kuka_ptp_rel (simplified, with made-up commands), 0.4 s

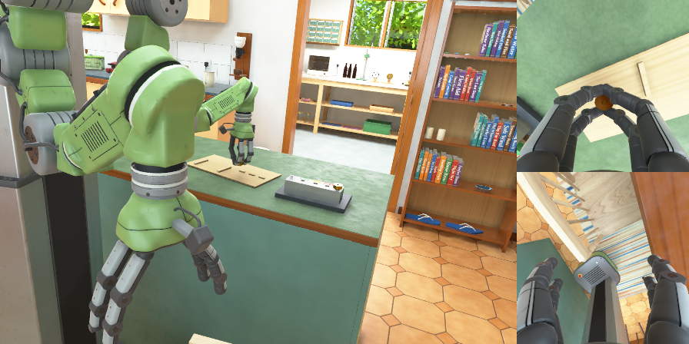R joints 36 -40 72 87 107 164 -161, 328 -372 166, 2 0 -100, -62 -79 -1, 126, tips 18 -74 147, 18 74 147, -18 74 147, -18 -74 147. L joints 61 -14 38 86 125 142 14, 258 511 69, 0 0 -100, -64 77 0, 0, tips 19 4 145, 18 -3 145, -18 -5 146, -18 7 146. Torso joints 786. Base. Camera 472 -724 474, -11 94 -33, 99 14 8

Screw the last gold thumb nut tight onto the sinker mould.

R: PTP_REL {A1 0.03, A2 0.06, A3 -0.03, A4 -0.04, A5 0.02, A6 -0.01, A7 -0.01}
L: PTP_REL {A1 -4.87, A2 -0.04, A3 -1.76, A4 5.25, A5 -1.08, A6 1.37, A7 17.00}
